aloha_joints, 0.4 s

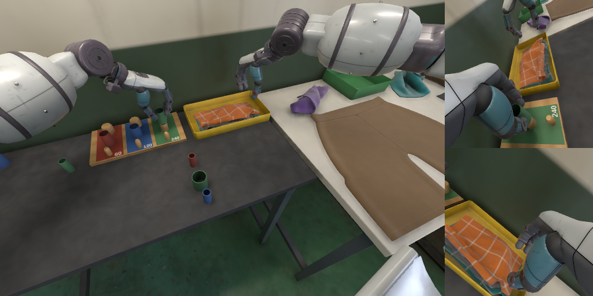R joints 113 79 -85 110 66 -57 37, 718 -462 128, 0 0 -100, 100 0 0, 52, tips 21 22 153, 30 94 154, 6 94 154. L joints 110 20 -81 80 94 -57 -24, 797 -139 101, 0 -4 -100, -20 98 -4, 24, tips 22 -35 153, 30 -78 155, 6 -81 154. Torso joints 383. Head -32 49. Camera 219 -41 530, 56 -35 -75, -52 -85 0
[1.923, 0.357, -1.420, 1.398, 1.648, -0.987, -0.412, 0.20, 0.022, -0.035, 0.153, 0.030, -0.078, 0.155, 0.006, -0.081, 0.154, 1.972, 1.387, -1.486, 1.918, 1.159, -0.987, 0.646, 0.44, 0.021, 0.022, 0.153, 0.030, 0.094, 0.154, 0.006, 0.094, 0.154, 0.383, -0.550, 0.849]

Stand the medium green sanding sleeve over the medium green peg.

[1.912, 0.358, -1.418, 1.396, 1.646, -0.981, -0.423, 0.08, 0.024, -0.044, 0.152, 0.030, -0.071, 0.153, 0.006, -0.078, 0.154, 1.972, 1.387, -1.486, 1.918, 1.159, -0.986, 0.646, 0.44, 0.021, 0.022, 0.153, 0.030, 0.094, 0.154, 0.006, 0.093, 0.154, 0.383, -0.550, 0.849]
